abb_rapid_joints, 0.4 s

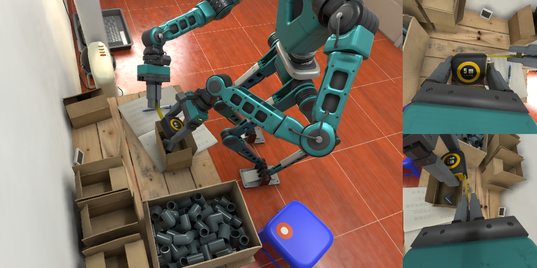R joints 53 -11 -42 43 -115 61 -95, 556 163 212, 9 73 -67, 83 32 46, 9. L joints 27 47 -46 112 -159 71 59, 503 246 192, 62 5 -78, 12 -99 4, 78. Torso joints 62. Camera 570 789 918, -17 -56 -81, -98 17 9
T_ROB_R: MoveAbsJ [52.8,-10.8,-42.3,43.4,-114.9,60.8,-95.0], vmax, fine, tool0;
T_ROB_R: g_MoveTo 8.8;
T_ROB_L: MoveAbsJ [27.0,47.4,-45.9,112.0,-159.2,71.0,58.6], vmax, fine, tool0;
T_ROB_L: g_MoveTo 77.5;
Set_torso [62.0];

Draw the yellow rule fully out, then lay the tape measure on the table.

T_ROB_R: MoveAbsJ [53.0,-10.8,-42.3,43.3,-114.9,60.5,-94.8], vmax, fine, tool0;
T_ROB_R: g_MoveTo 0.1;
T_ROB_L: MoveAbsJ [26.5,45.5,-44.1,111.4,-160.3,73.2,63.7], vmax, fine, tool0;
T_ROB_L: g_MoveTo 73.1;
